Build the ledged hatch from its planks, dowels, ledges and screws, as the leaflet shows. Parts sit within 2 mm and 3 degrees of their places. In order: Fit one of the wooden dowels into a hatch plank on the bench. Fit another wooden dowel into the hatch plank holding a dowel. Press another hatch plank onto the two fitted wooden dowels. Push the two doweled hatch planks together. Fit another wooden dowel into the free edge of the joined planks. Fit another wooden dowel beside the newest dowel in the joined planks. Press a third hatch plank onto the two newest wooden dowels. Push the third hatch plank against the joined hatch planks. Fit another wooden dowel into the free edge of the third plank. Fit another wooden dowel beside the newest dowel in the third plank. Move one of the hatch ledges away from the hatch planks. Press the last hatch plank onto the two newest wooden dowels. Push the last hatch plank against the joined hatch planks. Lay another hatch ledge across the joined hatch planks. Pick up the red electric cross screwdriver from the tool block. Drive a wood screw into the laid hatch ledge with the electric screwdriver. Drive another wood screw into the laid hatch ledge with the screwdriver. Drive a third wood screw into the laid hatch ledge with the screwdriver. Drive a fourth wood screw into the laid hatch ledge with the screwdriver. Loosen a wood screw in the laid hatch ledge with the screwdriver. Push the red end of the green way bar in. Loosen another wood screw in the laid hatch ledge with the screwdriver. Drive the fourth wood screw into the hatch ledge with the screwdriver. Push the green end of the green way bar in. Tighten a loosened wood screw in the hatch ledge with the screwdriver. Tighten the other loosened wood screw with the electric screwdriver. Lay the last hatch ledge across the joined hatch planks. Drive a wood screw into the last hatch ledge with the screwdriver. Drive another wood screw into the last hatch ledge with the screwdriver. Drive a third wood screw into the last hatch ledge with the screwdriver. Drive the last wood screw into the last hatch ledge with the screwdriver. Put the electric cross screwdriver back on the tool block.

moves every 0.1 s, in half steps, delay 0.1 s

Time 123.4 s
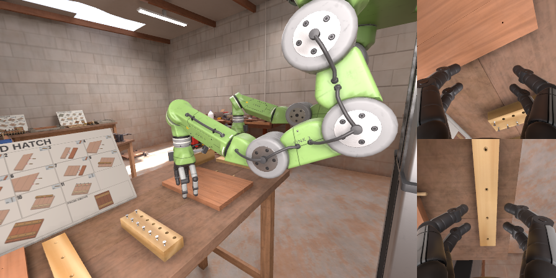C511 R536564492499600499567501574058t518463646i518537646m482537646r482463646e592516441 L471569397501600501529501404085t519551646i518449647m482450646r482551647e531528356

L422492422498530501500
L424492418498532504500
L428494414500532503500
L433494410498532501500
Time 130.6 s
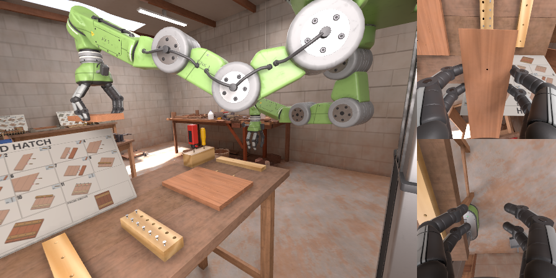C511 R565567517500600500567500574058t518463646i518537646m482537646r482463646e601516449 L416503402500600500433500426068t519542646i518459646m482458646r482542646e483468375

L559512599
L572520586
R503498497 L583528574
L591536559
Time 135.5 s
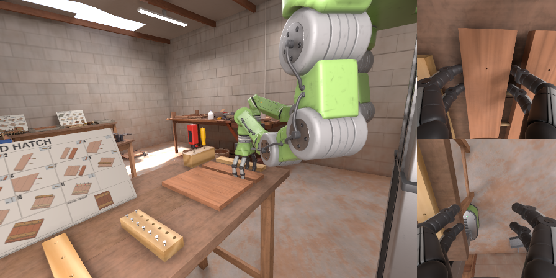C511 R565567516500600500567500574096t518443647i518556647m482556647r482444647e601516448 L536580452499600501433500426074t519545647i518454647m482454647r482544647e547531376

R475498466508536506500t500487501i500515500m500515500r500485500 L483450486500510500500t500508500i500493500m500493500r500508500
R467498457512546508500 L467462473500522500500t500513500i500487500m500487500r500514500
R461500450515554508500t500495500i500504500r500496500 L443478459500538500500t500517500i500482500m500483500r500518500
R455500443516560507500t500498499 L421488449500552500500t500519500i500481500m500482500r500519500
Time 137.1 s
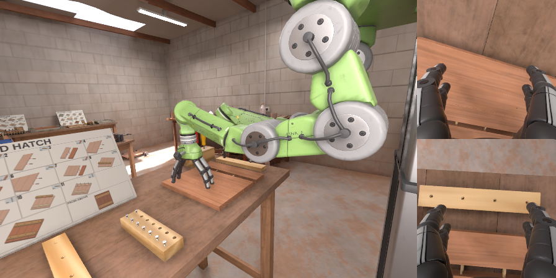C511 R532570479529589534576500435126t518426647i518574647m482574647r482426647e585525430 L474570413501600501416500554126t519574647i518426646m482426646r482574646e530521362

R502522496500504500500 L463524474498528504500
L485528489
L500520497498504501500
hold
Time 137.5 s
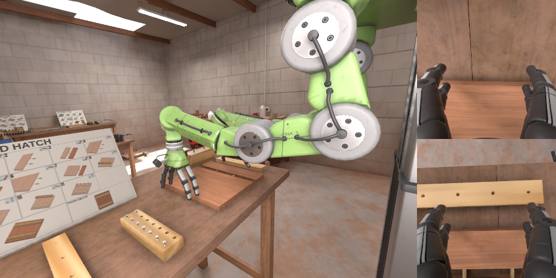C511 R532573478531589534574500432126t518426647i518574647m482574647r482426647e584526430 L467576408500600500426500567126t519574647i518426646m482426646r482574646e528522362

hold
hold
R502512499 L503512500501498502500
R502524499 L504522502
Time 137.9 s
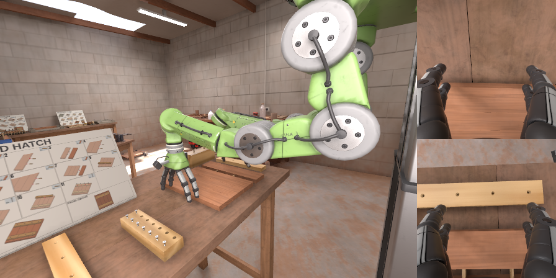C511 R532574478531589534574500432126t518426647i518574647m482574647r482426647e584527430 L467577408500600500426500567126t519574647i518426646m482426646r482574646e528523362

R502528499 L506528501
R499522498 L504522502
R496512495 L505514503
R491502489 L509502508
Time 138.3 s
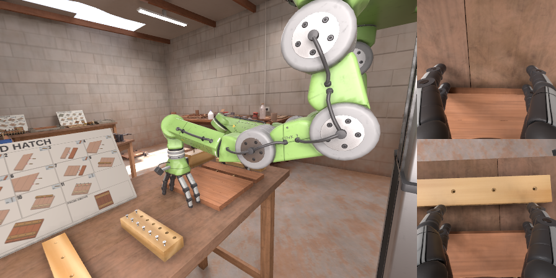C511 R531579478531589534574500432126t518426647i518574647m482574647r482426647e584529430 L468582409500600500426500567126t519574647i518426646m482426646r482574646e529525361

R487498482 L513498510
R482498476 L515498511
R479498471 L516500516m500499500
R476498468498502501500 L520500517502498499500
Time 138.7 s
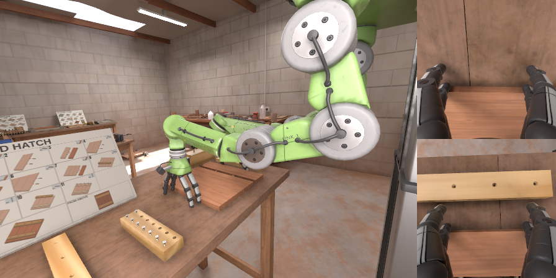C511 R529579476531588535574500433126t518426647i518574647m482573647r482426647e583529430 L469582409499600499426499567126t519574647i518426646m482426646r482574646e529525362

R481498471497516503500m500501499 L521500516503484497500
R488498476495530504500 L522500511502472496500
R489498478497528505500 L522500511503472495500
R485498479497518505500m500504498 L521500516503480495500
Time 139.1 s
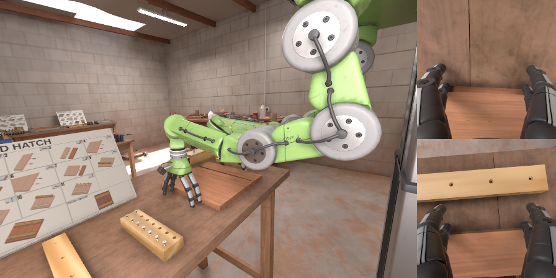C511 R529578475535588532569499428126t518426647i518574647m482570648r482426647e580527430 L469581409498600499422499563126t519574647i518426646m482427647r482574647e530526362

R482498478497502505500m500506498 L519500520505498496500m500499500
R482498481498488507500m500507497 L516500523503512497500
R484498484498480507500m500507497 L511500519503520497500
R486498483498472504500m500506497 L513500518502528496500
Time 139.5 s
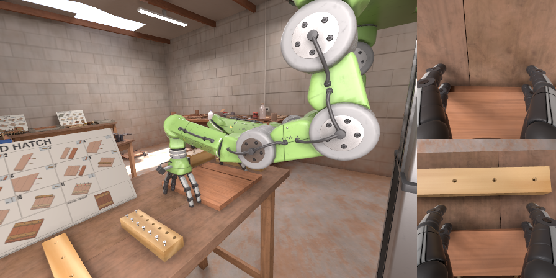C511 R528578475531588535575500434126t518426647i518574647m482573647r482429648e581528429 L468581410498600499427499568126t519574647i518426646m482426647r482573647e530525362

R486500480497474503500r500496498 L515500518502526496500
R486500477494484502500m500499501r500494497 L521502519502518496500
R488502473493500501500m500497502r500491496 L526502515502502496500r500503499
R488500473493514501500r500490496 L526502512502488496500r500504499
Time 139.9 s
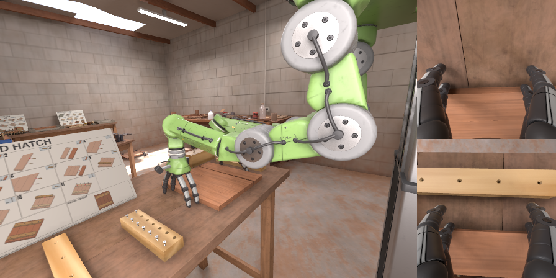C511 R527578475528588538577502437126t518426647i518574647m482577645r482432649e583529428 L467581410498600499429499571126t519574647i518426646m482426647r482572647e529525362

R491500476493522501500r500490496 L523502509503480497500
R491500479494528502500m500499500r500491496 L523502509503474495500r500503499
R488500479495526504500r500496498 L523502512503474495500
R485500479497518505500r500502501 L523502518503482495500m500499499r500499500
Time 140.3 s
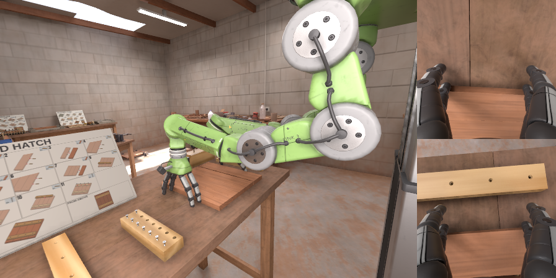C511 R529578474535588532569499428126t518426647i518574647m482571648r482421644e580527430 L468581409498600499422499562126t519574647i518426646m482427648r482575646e529526362

R482500478498502507500m500504498r500505502 L522502521503498495500
R481500480498488507500m500505498 L518502522502512496500
R483500483498480507500m500505498 L513502518503520497500m500497499
R485500482498472504500m500504498r500501501 L513500518503528497500m500497499
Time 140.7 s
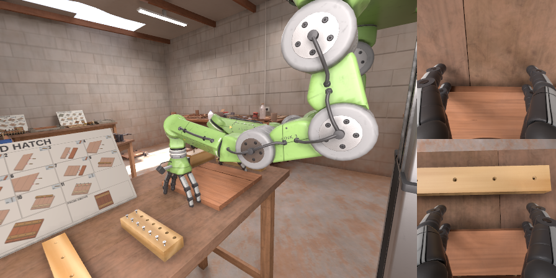C511 R527578475531588535575500434126t518426647i518574647m482574647r482426647e581528429 L468581410498600498427500568126t519574647i518426646m482427647r482574647e529526362

R488500479496474501500 L517502517502526496500
R487500475493482501500m500499500r500497499 L521502519502518496500m500501500
R488502473493500501500r500496498 L525502518503502495500m500501500r500503499
R488502473493512501500m500498501r500495498 L527502514503488495500
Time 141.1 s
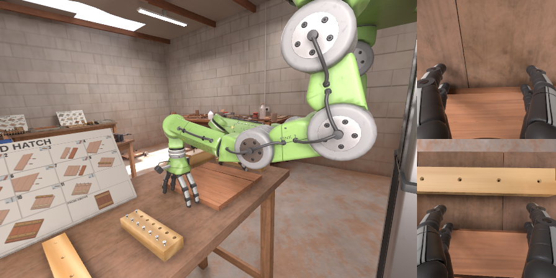C511 R527578475530588537576502435126t518426647i518574647m482575646r482429648e582529428 L468581410498600499427499569126t519574647i518426646m482426646r482572647e529526362

R492502475493522501500r500495498 L525502508502480496500
R491502476494528502500r500496498 L525502508502472496500r500503498
R488502476495526504500 L523502512503474495500r500502499
R485502476497518505500m500504499r500501500 L524504516503484495500r500500499
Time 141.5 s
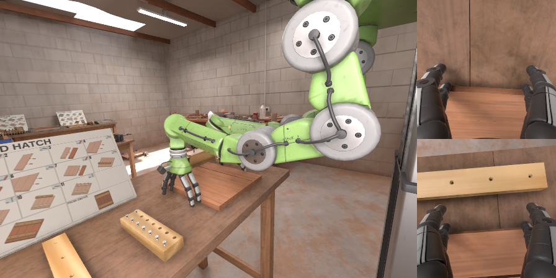C511 R528578474535588533570499428126t518426647i518574647m482570648r482425646e580527430 L468581409497600499422499562126t519574647i518426646m482428647r482575646e530526362

R482502478498504507500m500505498 L521504522503498495500m500496499r500499501
R481502480498490507500m500506498 L518504522503512495500
R485500482498480507500m500506497 L514502520503520497500m500495499
R486502480497472505500m500505498 L514502517503528497500
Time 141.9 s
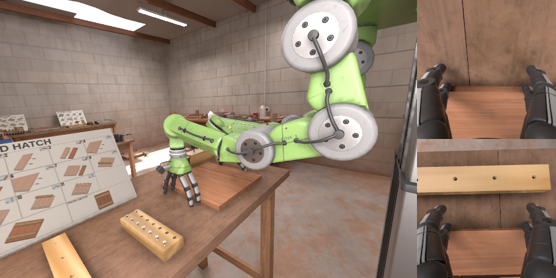C511 R527578474532588536575500434126t518426647i518574647m482574647r482428647e580528429 L468581410498600499427500569126t519574647i518426646m482427647r482574647e529526362

R485502479495474504500 L517502517502526496500m500499500
R487502475493482501500m500499500r500495498e504506492 L523502518503518495500m500502500r500502499e501490504
R487502472492498499500m500497501r500493497e487498497 L527504517503502495500
R487502472492512499500r500492497e478490502 L527504514502488496500
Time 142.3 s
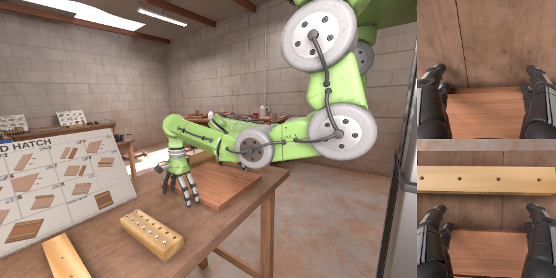C511 R527578474530588537575502434126t518426647i518574647m482575646r482430648e582529428 L468581410498600500427499569126t519574647i518426646m482426647r482572647e529525362

R490500475493520501500e475486505 L525502508502480496500r500503499
R491500476494528502500r500493497e475484508 L523502509503474495500r500503499
R488502476495528504500e478486505 L523504512503474495500
R484502477497518505500m500504498r500501500 L524504516503482495500r500499500
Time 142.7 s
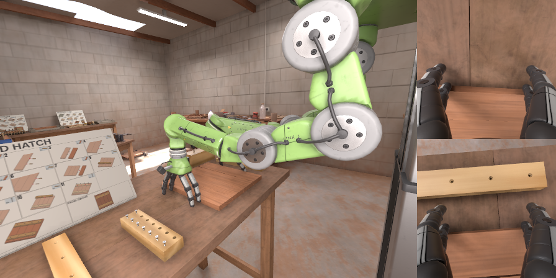C511 R528578474535588533570499428126t518426647i518574647m482570648r482422645e579527430 L468581409498600499422499562126t519574647i518426646m482428647r482575646e530525362

R481500477498502507500m500505498r500503501 L522504521503498495500m500497499r500499500
R482500478498490507500m500506498r500504502 L518504522503512495500m500496498
R485500482498480507500m500506497 L514502520503520497500m500495499
R485500482497472505500m500505498 L514502520503528497500m500496499
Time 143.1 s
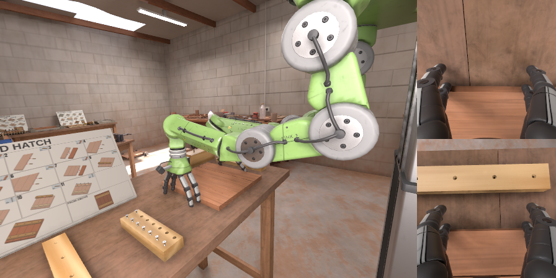C511 R526578474531588536576500435126t518426647i518574647m482575647r482428647e581528429 L468581410498600499428499569126t519574647i518426646m482426646r482573647e529525362

R486502477495474504500m500503498 L518502519502526496500
R487502475493482501500m500499500 L523502518502518496500m500502500r500503499
R488502473492498499500m500498501r500495498 L527502517502502496500r500504499
R490502472492512499500m500498501r500494497 L527502514502490496500
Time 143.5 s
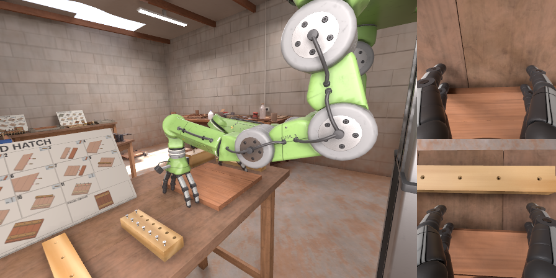C511 R526578474529588538577502436126t518426647i518574647m482576645r482430649e582529428 L467581410498600499429499570126t519574647i518426646m482425646r482572647e529525362

R492502475493520501500r500494497 L523502509502480496500r500504498
R491502476494528502500 L523502509503472495500
R489502478495526504500m500502499r500497498 L524504514503474495500m500499500r500502499
R486502477497518505500r500501500 L525504518503482495500m500498500r500500501
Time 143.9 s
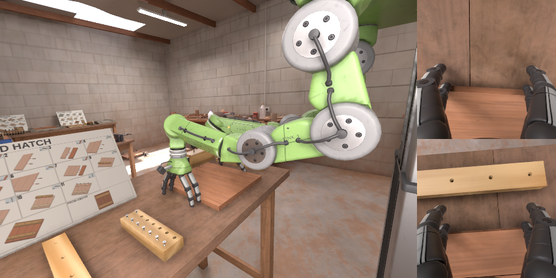C511 R527578473535588533570499428126t518426647i518574647m482570648r482424645e579527430 L468581409498600499422499562126t519574647i518426646m482428647r482576646e530526362

R482502478498502507500m500505498r500502501 L522504521503498495500r500499501
R482502481498488507500m500506498 L518504522503512495500m500496499r500498501
R486500483498480507500m500506498 L514502520503520497500
R487502482497472505500m500505498 L514502520503528497500r500499500
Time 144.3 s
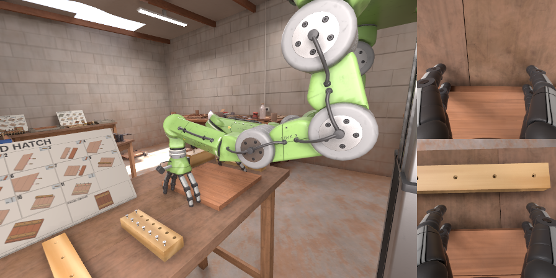C511 R526578474531588536576500435126t518426647i518574647m482575647r482428647e581528429 L468581410498600499428500569126t519574647i518426646m482426647r482574647e529525362

R488502479495474504500m500502499 L518502519503526497500
Rm500499500 Lm500501500
R488502476493490501500m500498501r500494498 L525504518503510495500
R491502476492496499500m500498501 L524502514502504493500r500502499
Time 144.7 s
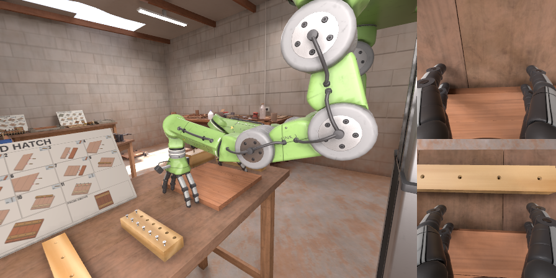C511 R526578474529588538577503436126t518426647i518574647m482575646r482430648e582529428 L467581410497600500428498570126t519574647i518426646m482426647r482572647e529525362

R492502478492500499500r500493497 L523502512501502494500
R493504482493502501500r500494497 L519502510500500497500r500502499
R492504484494502499500r500494497 L519502510502500496500
Rm500501499
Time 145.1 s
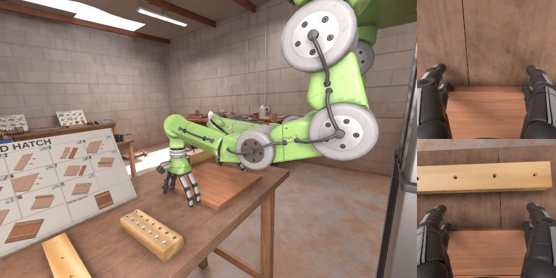C511 R526578473531588535574501433126t518426647i518574647m482573648r482427647e580528429 L468581410498600499426499567126t519574647i518426646m482428647r482574646e529526362

R492502484
Lm500497499
Rm500503498
R492502484494504502500 L517502512503498497500m500496498
R492502481495516504500m500504498r500495498 L519502510503484497500
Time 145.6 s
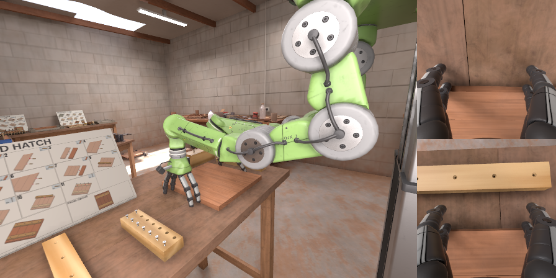C511 R527578473531588535574501433126t518426647i518574647m482572647r482426647e581528429 L468581410499600499426499567126t519574647i518426646m482428647r482575646e529526362

R492500481497530503500 L523502509503470497500m500496498r500499500
R491500479497528503500m500506498 L525502511502472496500m500496498
Rr500502501 L524502516503482495500
R485500479497502505500m500508497r500504502 L522502521503498495500m500494498
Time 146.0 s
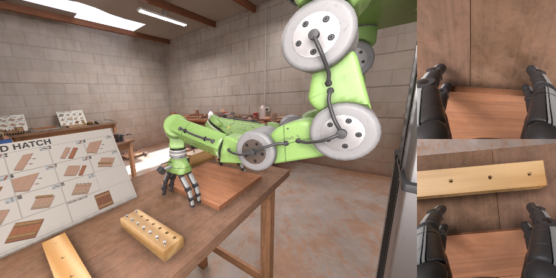C511 R527578473535588533570499429126t518426647i518574647m482570648r482422645e579527430 L468581409498600499423499563126t519574647i518426646m482429647r482573646e529526362

R483500480497488505500 L518502522502512496500
R484500484498480507500m500509496 L515500518503520497500m500493497
R486500483497472505500m500507497r500501500 L514500517503528497500r500501500
R489500481496474501500 L518502519502526496500m500499500r500502500
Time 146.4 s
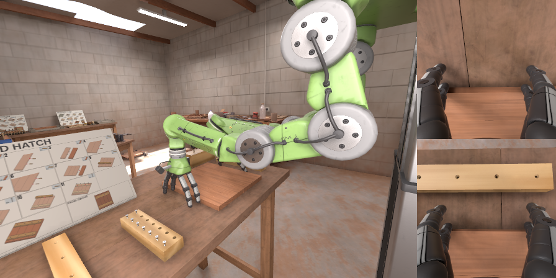C511 R526578474529588538578502437126t518426647i518574647m482578645r482429648e582529428 L467581410498600499430499571126t519574647i518426646m482423645r482572647e529525362

R488500476494482499500m500498501r500496498 L521502519502518496500m500503501
R490502475493498501500m500495502 L525502518503502495500m500504502r500504499
R491502474493512501500r500494497 L527502514503488495500r500505498
R492502478493522501500r500494497 L526502509502480496500
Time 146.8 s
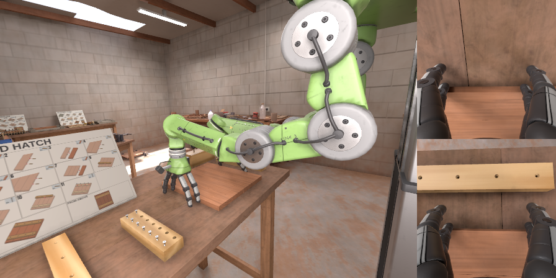C511 R526578473531588536574502432126t518426647i518574647m482575646r482428647e580529429 L468581410498600499426499567126t519574647i518426646m482425646r482572648e529526362

R492502478494528502500 L525502508502472496500r500505498
R489500478495526504500 L523504512503474495500r500502500
R486500477497518505500r500501501 L524506516503482495500r500499500
R483500480498502507500r500502501 L522506521503498495500
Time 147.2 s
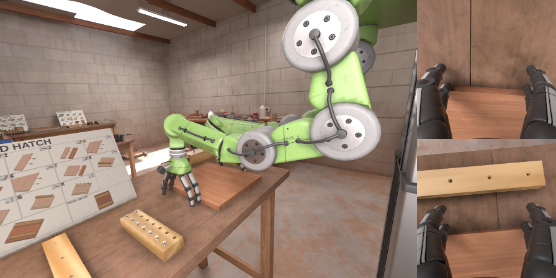C511 R528578473535588533570499428126t518426647i518574647m482571648r482424645e579527430 L468581409498600499422499563126t519574647i518426646m482428647r482577646e529526362

R482500481498488507500m500504498 L519504523505512496500m500498499
R484500484498480507500m500505498 L514504520503520497500m500497498
R486500483497472505500 L514502517503528497500m500498499
R486500480494474502500e509510490 L517502517502526496500m500499500r500502500e501490504
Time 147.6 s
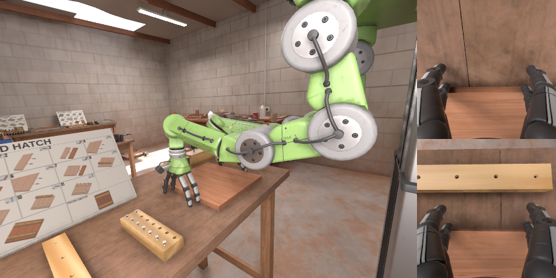C511 R526578474529588538577501437126t518426647i518574647m482575646r482430648e582529428 L467581410498600499430499572126t519574647i518426646m482426646r482572647e529526362

R486500477m500499500r500496498e504500492 Le501492504
R488502476493490501500m500498501r500494498 L524504519502510496500m500501501r500503499
R491504476493496501500r500492497 L526504515502504496500r500505498
R492504478493502501500r500492497 L523504512502500496500
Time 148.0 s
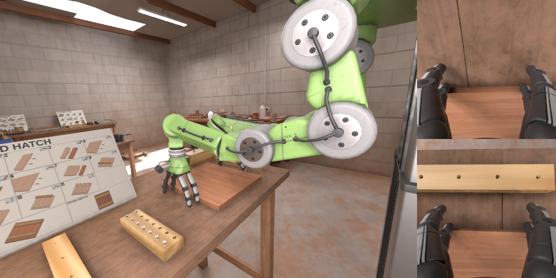C511 R526578474530588537575502434126t518426647i518574647m482574647r482429648e581529428 L468581410498600499427499568126t519574647i518426646m482425647r482572648e529525362

R493504482494502499500r500492497 L519504510502498496500r500505498
R492504484494500499500r500493497 L517504512502500496500r500505498
R492504484496500501500m500502499 Lm500500499
Rr500494497
